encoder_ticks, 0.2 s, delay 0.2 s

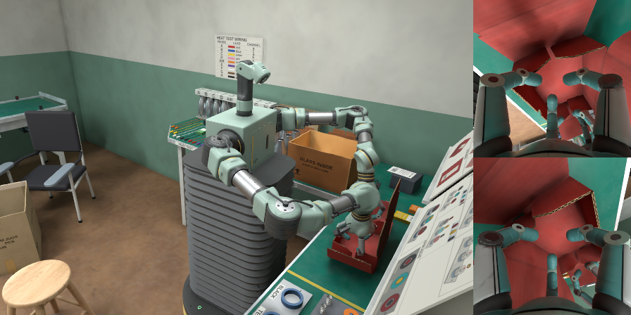R joints 79 29 -82 91 -118 92 98, 533 -70 65, 0 30 -95, -42 86 28, 48, tips 0 -32 134, 28 16 133, -28 16 133. L joints 97 32 -108 105 -115 69 66, 524 86 71, 19 -22 -96, 97 20 14, 37, tips 0 27 132, 23 -12 131, -23 -13 132. Torso joints 279. Base. Camera 650 -1070 801, -48 77 -41, 85 53 1
2949,2383,1110,3084,705,3090,3162,48,0,-32,134,28,16,133,-28,16,133,3148,2407,817,3240,742,2838,2803,37,0,27,132,23,-12,131,-23,-13,132,279,0,0,2048

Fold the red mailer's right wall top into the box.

2945,2381,1110,3073,707,3086,3154,50,0,-34,136,27,16,132,-27,16,132,3083,2438,877,3149,828,2807,2868,42,0,27,133,29,-15,136,-24,-13,132,280,0,0,2048
